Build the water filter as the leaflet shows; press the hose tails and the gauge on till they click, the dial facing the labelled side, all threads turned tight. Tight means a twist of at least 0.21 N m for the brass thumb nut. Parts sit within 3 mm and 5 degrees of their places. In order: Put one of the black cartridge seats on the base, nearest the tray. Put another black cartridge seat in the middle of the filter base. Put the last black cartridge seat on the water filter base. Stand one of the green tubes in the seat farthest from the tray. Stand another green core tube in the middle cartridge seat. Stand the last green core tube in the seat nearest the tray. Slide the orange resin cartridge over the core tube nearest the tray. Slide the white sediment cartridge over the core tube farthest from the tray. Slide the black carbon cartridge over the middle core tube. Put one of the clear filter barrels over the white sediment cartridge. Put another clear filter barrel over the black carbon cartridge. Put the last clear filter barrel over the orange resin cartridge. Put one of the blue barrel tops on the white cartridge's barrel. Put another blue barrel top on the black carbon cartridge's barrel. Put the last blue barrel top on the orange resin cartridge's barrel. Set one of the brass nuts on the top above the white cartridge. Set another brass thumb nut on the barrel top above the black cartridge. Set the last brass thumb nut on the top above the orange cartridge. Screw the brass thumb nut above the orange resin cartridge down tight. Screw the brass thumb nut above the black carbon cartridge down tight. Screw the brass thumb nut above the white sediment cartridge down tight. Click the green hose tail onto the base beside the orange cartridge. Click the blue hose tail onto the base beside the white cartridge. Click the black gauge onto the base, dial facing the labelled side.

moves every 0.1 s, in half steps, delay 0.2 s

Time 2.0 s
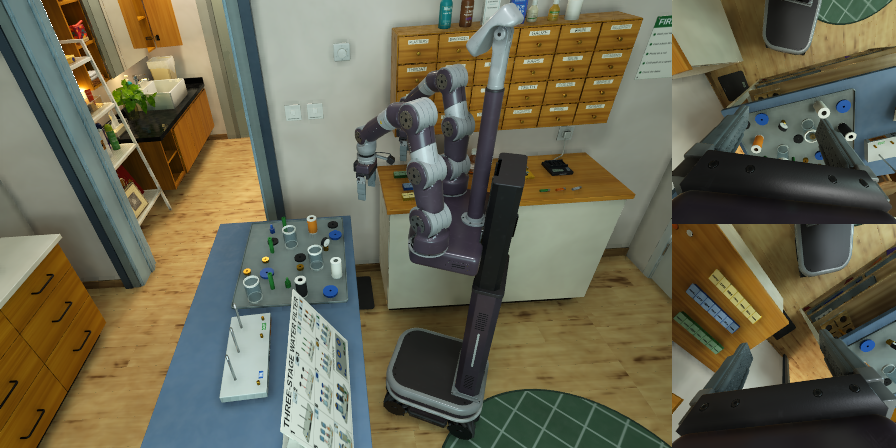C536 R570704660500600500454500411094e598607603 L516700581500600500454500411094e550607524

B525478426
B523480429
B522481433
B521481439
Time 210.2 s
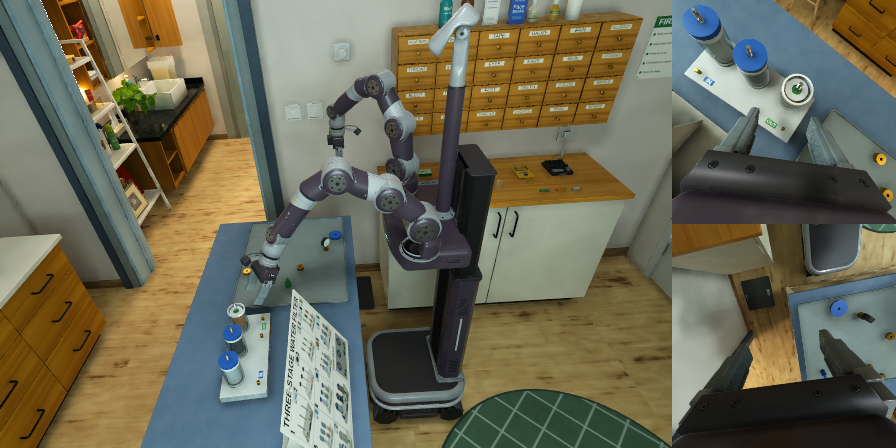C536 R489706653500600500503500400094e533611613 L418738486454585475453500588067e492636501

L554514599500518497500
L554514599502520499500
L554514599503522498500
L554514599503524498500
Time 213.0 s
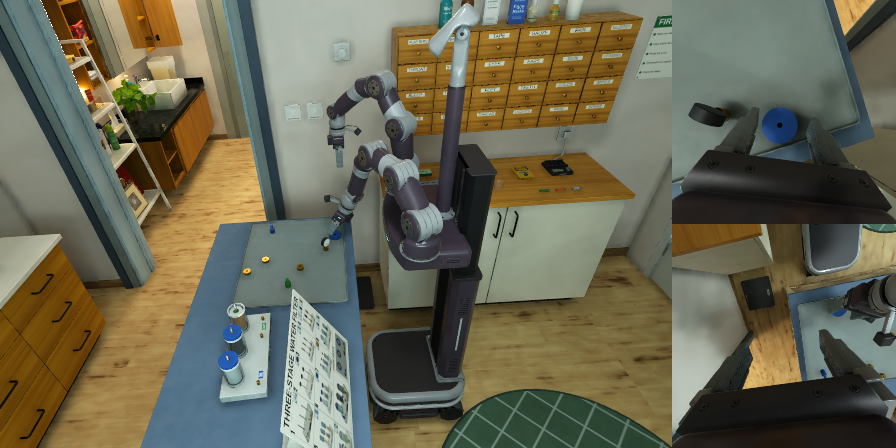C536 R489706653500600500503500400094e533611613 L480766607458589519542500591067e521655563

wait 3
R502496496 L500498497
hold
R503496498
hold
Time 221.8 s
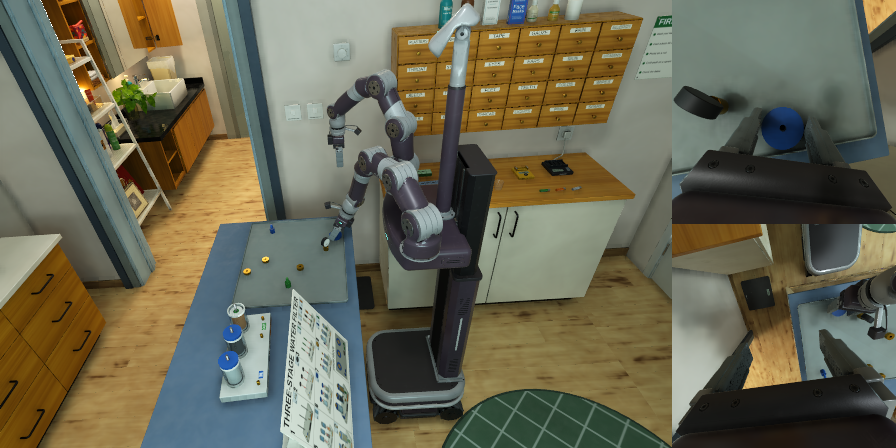C536 R490706653500600500503500400094e533611613 L479773605456589514530500596057e521662565

hold
L502498499500500500500
hold
hold
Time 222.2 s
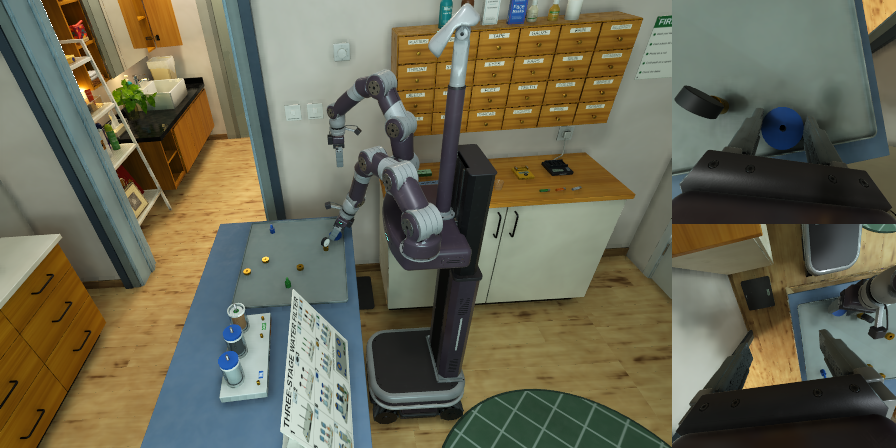C536 R490706653500600500503500400094e533611613 L479773605455588514530500596057e522662565

hold
L500468497
L502440496
L497424490500498500500
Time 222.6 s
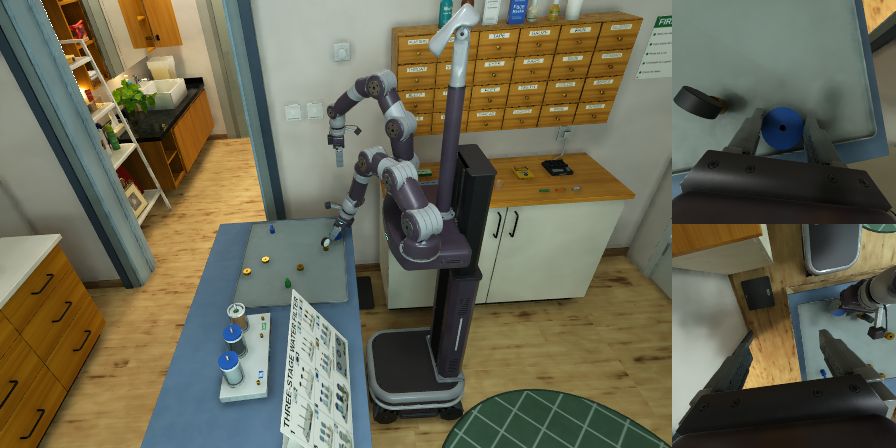C536 R490706653500600500503500400094e533611613 L479773605456589514530500596057e522660565

L491426477500496500500
L476438456500490500500
L461456435499486498500
L449470418499482498500
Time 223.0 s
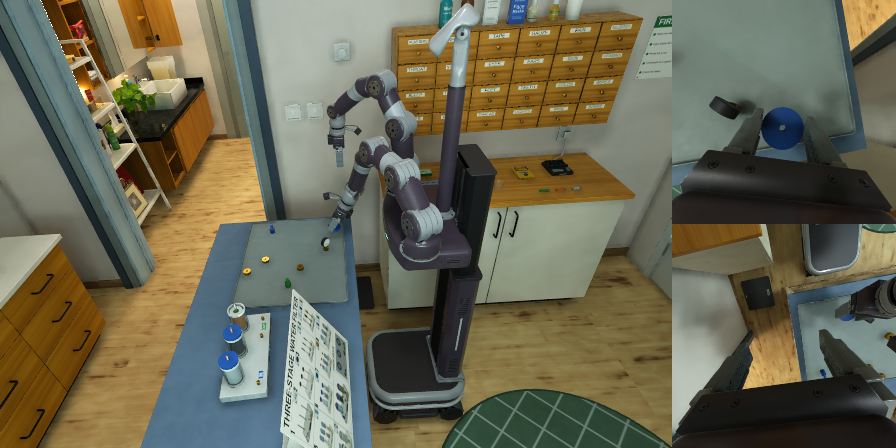C536 R490706653500600500503500400094e533611613 L478758602455588514528499596057e522647559

L443476406498480501500
L439478401498480501500
L441478400498478501500
L442478401498478501500
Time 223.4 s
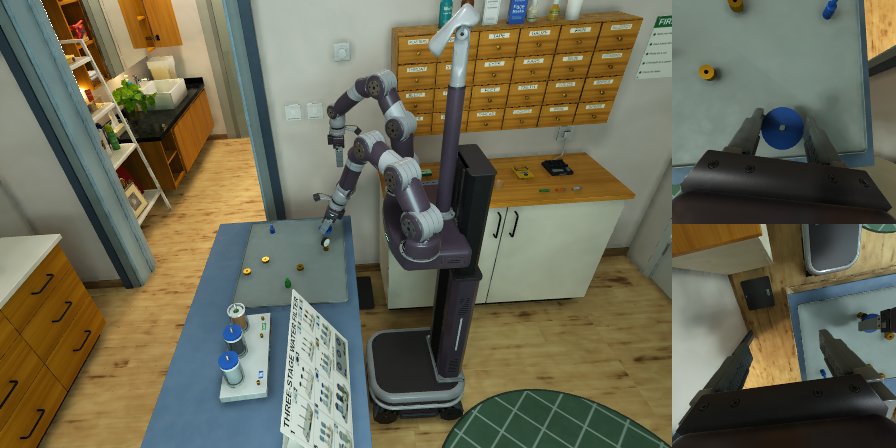C536 R489706653500600500503500400094e533611613 L465751582454589507513499599057e515641549

L442478401498480501500
L442480401500480500500
L442478401500478500500
L442478401498478501500
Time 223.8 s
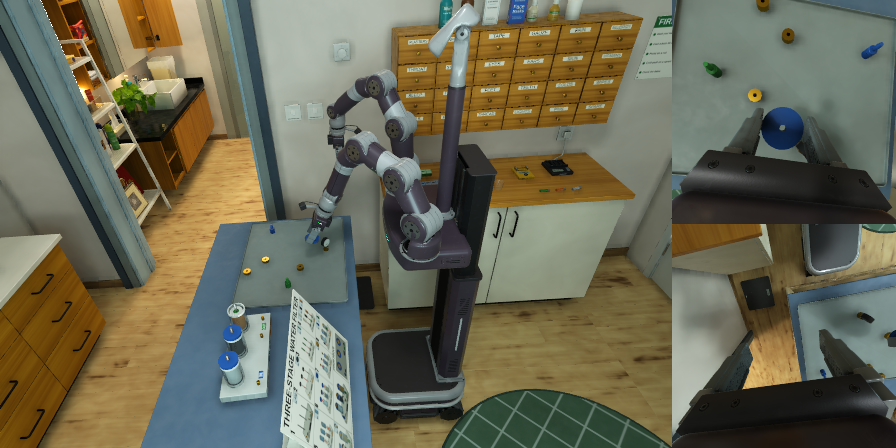C536 R490706653500600500503500400094e533611613 L453747564454589500500500600057e509637538

L442478401498480501500
L443478403498480501500
L443476403498480501500
L442476401498480501500
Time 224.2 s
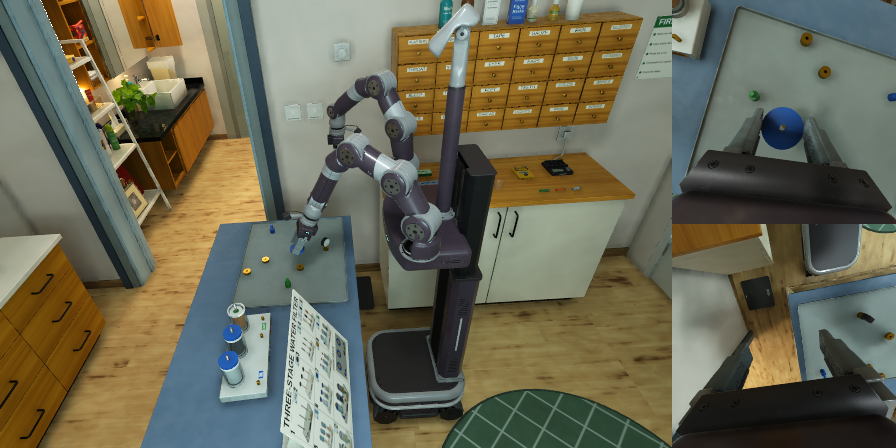C536 R489706653500600500503500400094e533611613 L441743544455589494485500599057e502634527

L442476401498480501500
L441478404500482503500
L441478404501482502500
L443476403500484500500
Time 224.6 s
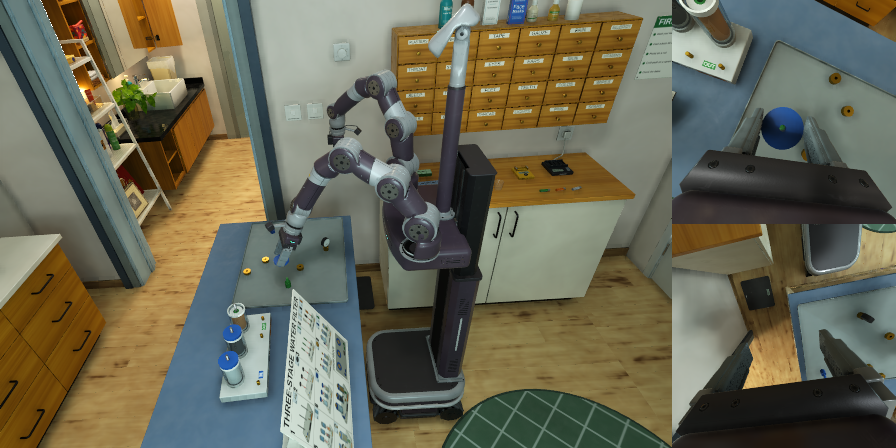C536 R489706653500600500503500400094e533611613 L428739523456589487471500596057e496634517

L441476404498486501500
L441476404498486501500
L441476404498486501500
L443476406500488503500
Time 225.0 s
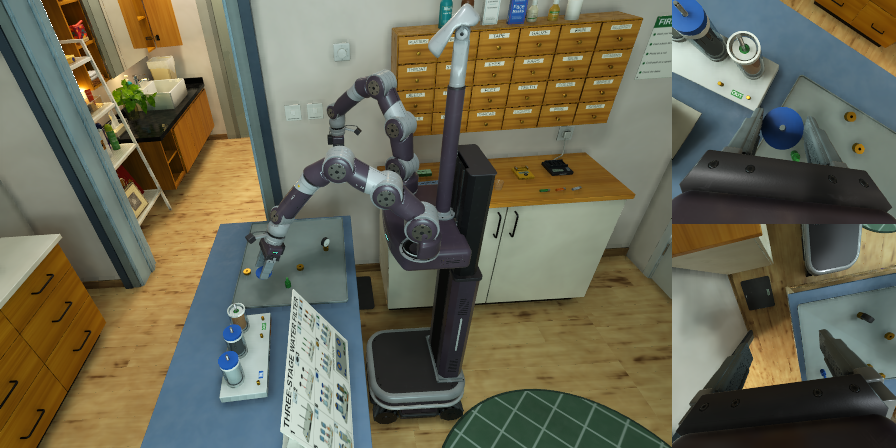C536 R489706653500600500503500400094e533611613 L413734500458589481459500591057e491637506

L445476409500488503500
L453480421498488501500
L463488438498492501500
L476502460500494503500
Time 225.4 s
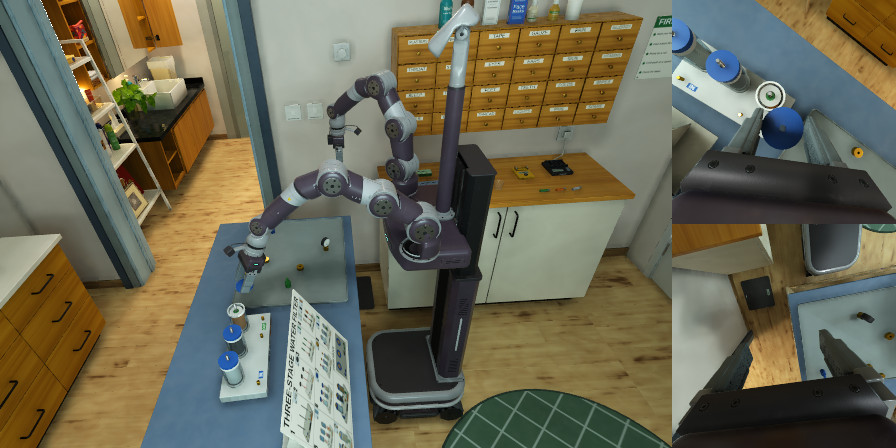C536 R489706653500600500503500400094e533611613 L403730483460589478452500588057e485643498

L487516478
L496524491
L500524497
L502512499500500500500
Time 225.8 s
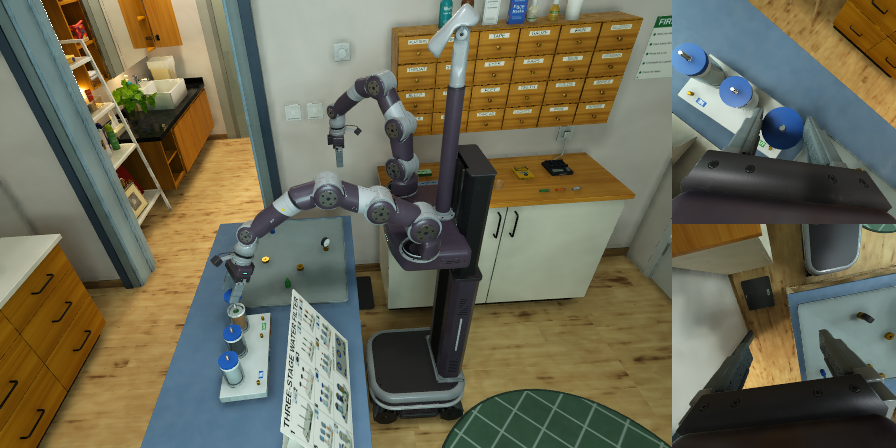C536 R490706653500600500503500400094e533611613 L398733475460589476449500586057e483649495

hold
L503498500
hold
hold
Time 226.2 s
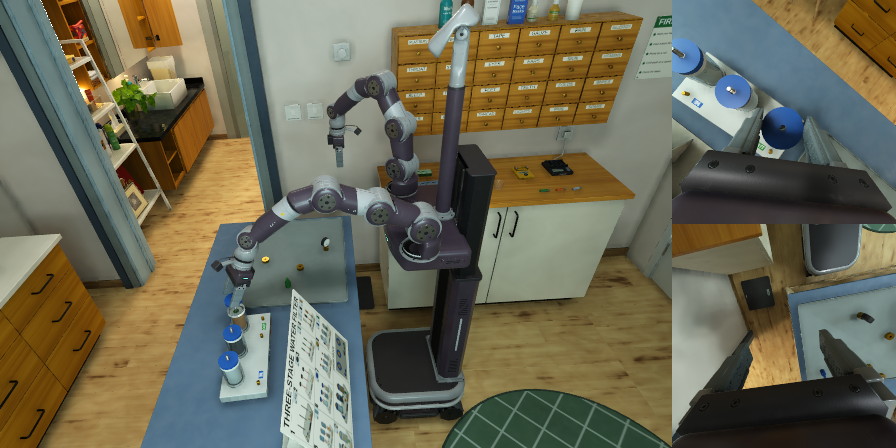C536 R490706653500600500503500400094e533611613 L398735475460589476449500586057e482650495

hold
L502504499
L502510499
L502512499
L502510499
L503506500
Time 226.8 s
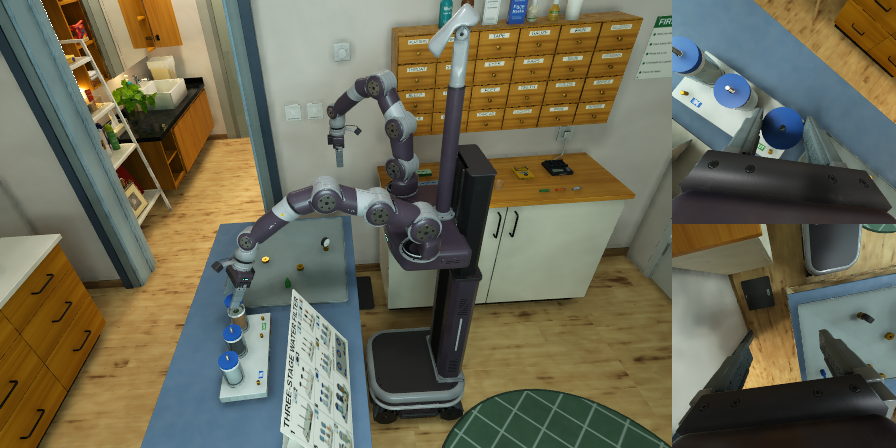C536 R490706653500600500503500400094e533611613 L398737475460589476449500586057e482651495

hold
hold
hold
hold
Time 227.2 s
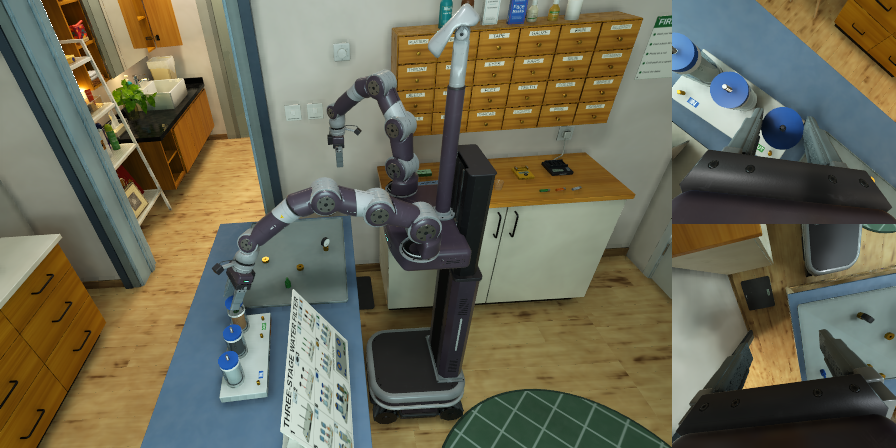C536 R490706653500600500503500400094e533611613 L398738476460589476449500586057e481652495

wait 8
L503508500
L503518500
L502522499
L502522499
L502520499
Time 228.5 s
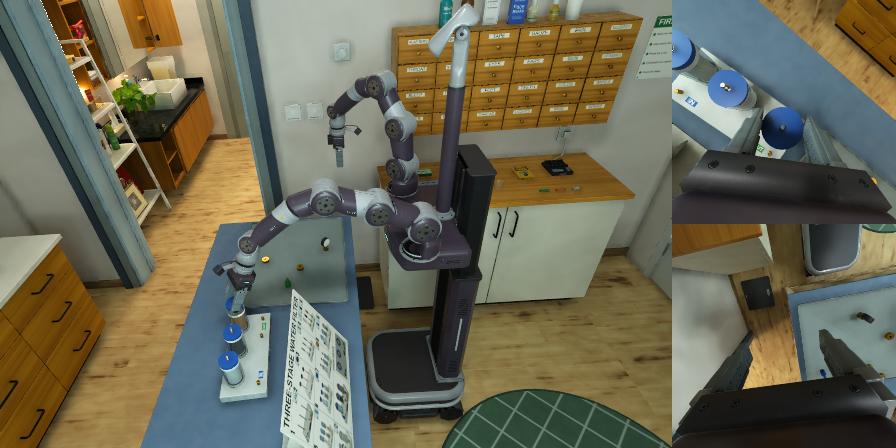C536 R490706653500600500503500400094e533611613 L398741476460589476449500586057e480654495

L502516499
L503508500
hold
hold
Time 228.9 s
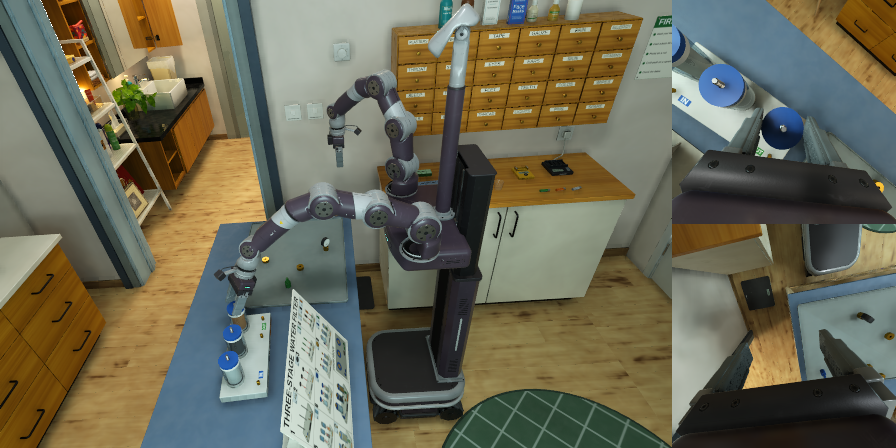C536 R489706653500600500503500400094e533611613 L398745476460589476448500586057e480656494

L503498498500500500510
L503498498500500500508
hold
hold
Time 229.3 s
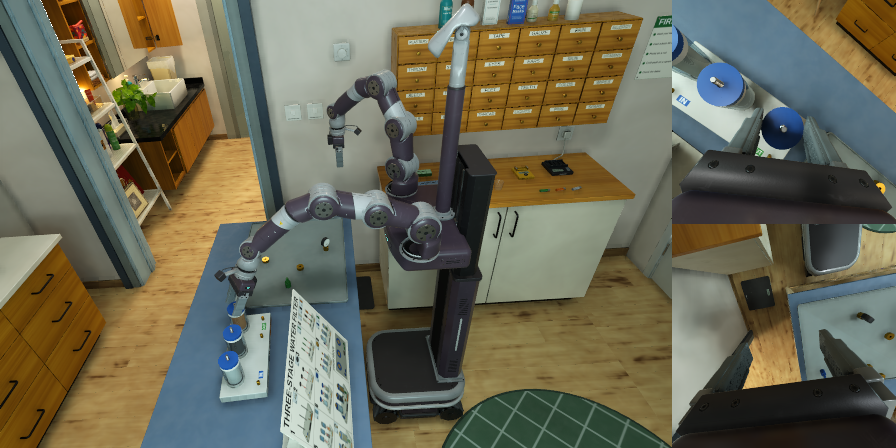C536 R490706653500600500503500400094e533611613 L398745475460589476449500586065e480656494

L501494502
L502474503
L504454509500502500500
L506454525500506500500
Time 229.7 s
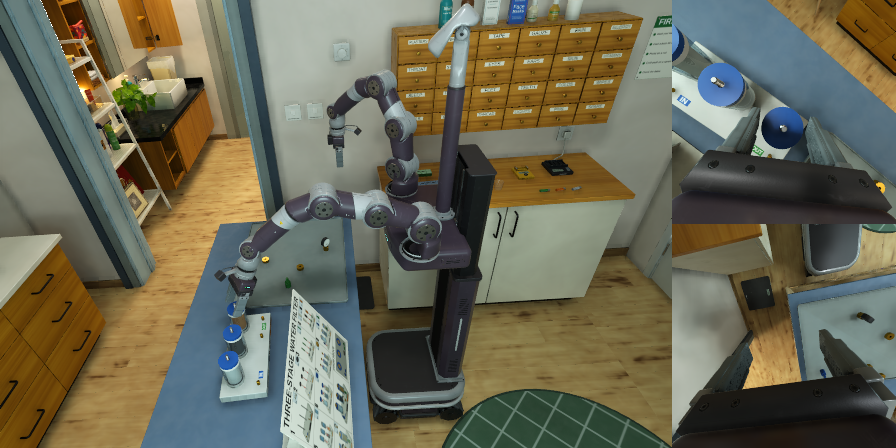C536 R489706653500600500503500400094e533611613 L398743476460589476449500586065e480655495

L507468544500508500494
L508492570498512501500
L509512592500516503500
L509524602500518503494
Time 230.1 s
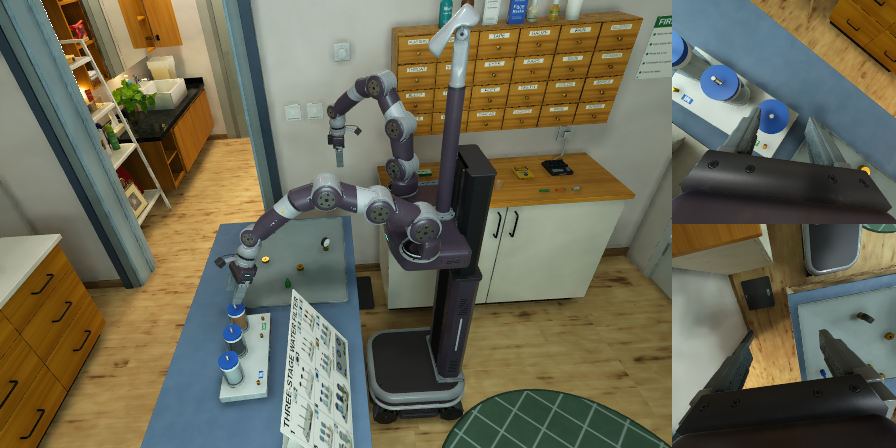C536 R490706653500600500503500400094e533611613 L399737486458588478454500589059e482649500

L510526606500518503500
L512526607500518503494
L514526606501518502500
L511526605501520502494
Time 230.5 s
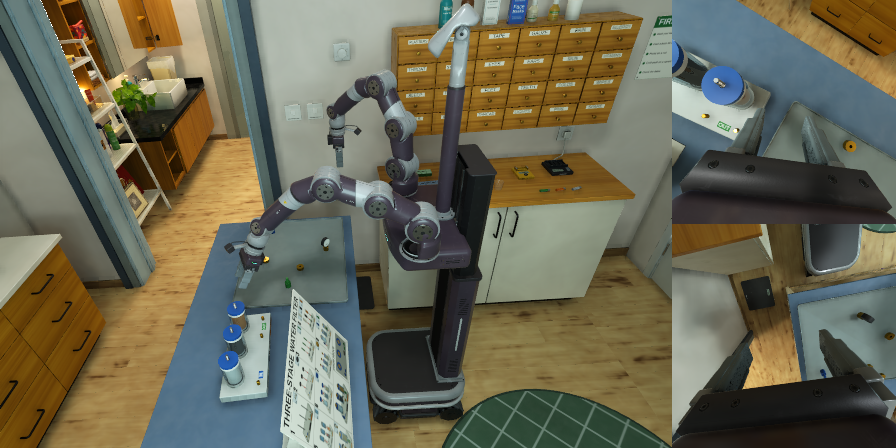C536 R489706653500600500503500400094e533611613 L400743508454587483466500594047e483650511

L511528605500520503500
L511528605500520503497
L512526607501520502500
L512526607501518502500
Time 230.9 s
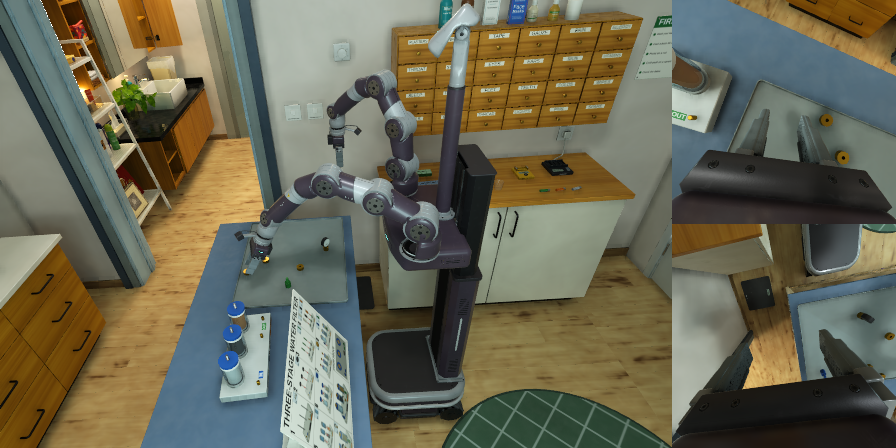C536 R489706653500600500503500400094e533611613 L402749532451586490480501598038e483655522

L511526605502518503500
L512526602502520503500
L511526595501518502500
L509532575501514502500
